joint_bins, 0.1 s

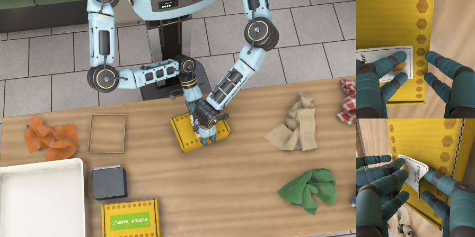R joints 62 23 -109 113 10 -81 -76, 427 -16 103, 68 6 -73, -73 -5 -68, 20, tips 19 -18 131, 19 19 131, -19 17 131, -19 -18 131. L joints 85 -1 -121 61 97 -59 -112, 508 -14 86, 5 0 -100, 100 8 5, 25, tips 19 21 131, 19 -20 131, -19 -20 131, -19 21 131. Torso joints 862. Base. Camera 863 -200 1411, -32 7 -94, 28 96 -2

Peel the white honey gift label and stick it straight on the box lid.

128 128 128 128 128 128 128 57 128 128 128 128 128 128 128 128 128 128 128 128 128 128 128 128 128 128 128 66 128 128 128 128 128 128 128 128 128 128 128 128 128 128 128 128
